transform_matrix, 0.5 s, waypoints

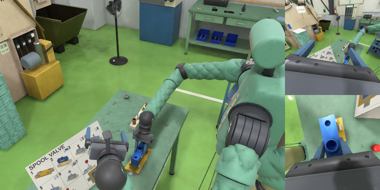R 563 123 78, -1 45 -89, 100 2 -1, 44. L 534 458 567, 59 -78 -19, -80 -54 -27, 110. Base. Camera 174 921 1169, 34 -72 -60, -90 -43 1
right matrix: -0.011 1.000 -0.013 0.563 0.893 0.016 0.449 0.123 0.449 -0.007 -0.894 0.078; gripper: 0.044
left matrix: -0.111 -0.797 0.594 0.534 -0.311 -0.540 -0.782 0.458 0.944 -0.271 -0.188 0.567; gripper: 0.110
base: 0.000 0.000 0.000

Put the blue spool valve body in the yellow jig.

right matrix: -0.012 1.000 -0.009 0.570 0.892 0.015 0.451 0.124 0.451 -0.003 -0.893 0.054; gripper: 0.034
left matrix: -0.111 -0.797 0.594 0.533 -0.312 -0.539 -0.782 0.457 0.944 -0.272 -0.188 0.567
